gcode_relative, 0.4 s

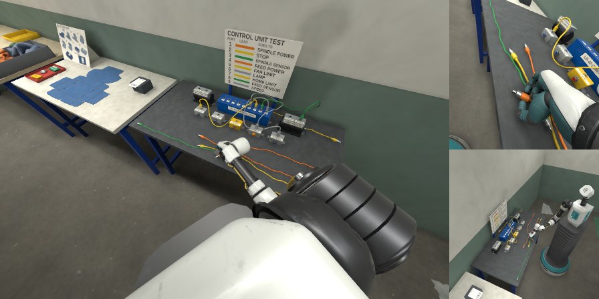R 452 -275 -1, 2 20 -98, 99 -14 -1, 10, tips 18 29 107, 18 65 108, 6 43 74, -10 40 66, -22 39 60. Base. Head -33 55. Camera 52 -43 730, 48 -31 -82, -54 -84 0

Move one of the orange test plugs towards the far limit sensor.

G91 G1 X-0.4 Y0.1 Z-2.0 A0.0 B0.0 C0.0 S10.1
